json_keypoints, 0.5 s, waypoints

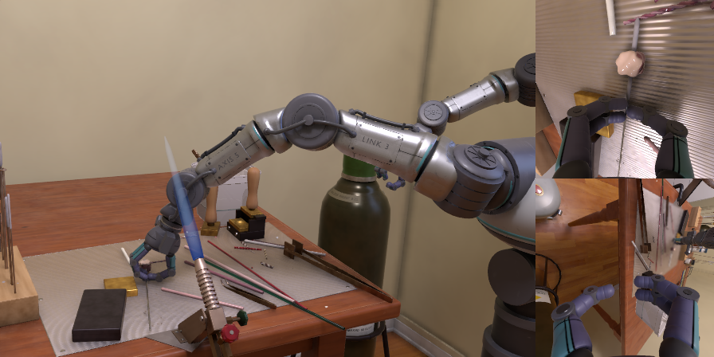R 312 76 123, -6 70 -71, -6 71 70, 18, tips 0 -15 84, 8 14 84, -8 14 85. L 316 569 7, 14 38 -91, -24 -88 -40, 0, tips 0 7 85, 8 -3 85, -8 -3 85. Camera -557 864 446, 83 -49 -27, -50 -87 5
{"right": {"points": [319.2, -8.1, 208.3, 313.5, 62.7, 109.7, 311.2, 89.7, 136.6], "thumb": [0.0, -15.3, 84.0], "index": [7.6, 13.8, 84.5], "middle": [-7.6, 14.4, 85.1]}, "left": {"points": [298.8, 523.0, 116.2, 313.5, 559.7, 2.5, 318.4, 577.3, 10.6], "thumb": [0.0, 7.3, 84.5], "index": [7.6, -3.2, 85.1], "middle": [-7.6, -3.3, 85.2]}}

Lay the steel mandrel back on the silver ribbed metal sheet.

{"right": {"points": [319.2, -8.2, 208.3, 313.5, 62.6, 109.7, 311.2, 89.6, 136.6], "thumb": [0.0, -15.1, 84.1], "index": [7.6, 13.9, 84.4], "middle": [-7.6, 14.0, 85.1]}, "left": {"points": [298.8, 522.9, 116.2, 311.5, 552.5, -0.8, 320.4, 584.5, 13.9], "thumb": [0.0, 14.5, 84.6], "index": [7.6, -13.5, 85.2], "middle": [-7.6, -13.5, 85.3]}}
